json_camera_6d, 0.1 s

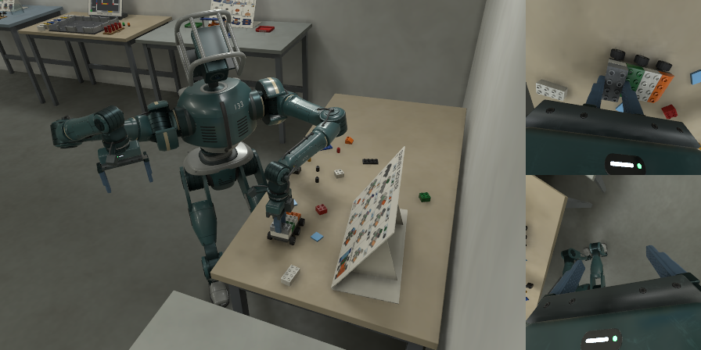R -392 23 1219, 7 82 57, -93 26 -25, 110. L 58 166 1366, 7 82 57, 39 -55 74, 30. Base. Camera 996, -7 -81 -58
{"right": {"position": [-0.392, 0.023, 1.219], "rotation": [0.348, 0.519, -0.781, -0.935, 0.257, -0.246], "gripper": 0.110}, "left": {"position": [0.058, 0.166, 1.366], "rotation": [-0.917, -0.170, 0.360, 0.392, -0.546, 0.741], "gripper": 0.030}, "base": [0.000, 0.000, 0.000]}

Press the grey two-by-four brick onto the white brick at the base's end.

{"right": {"position": [-0.391, 0.023, 1.218], "rotation": [0.348, 0.519, -0.780, -0.935, 0.257, -0.246], "gripper": 0.110}, "left": {"position": [0.059, 0.168, 1.368], "rotation": [-0.918, -0.173, 0.358, 0.391, -0.554, 0.735], "gripper": 0.001}, "base": [0.000, 0.000, 0.000]}
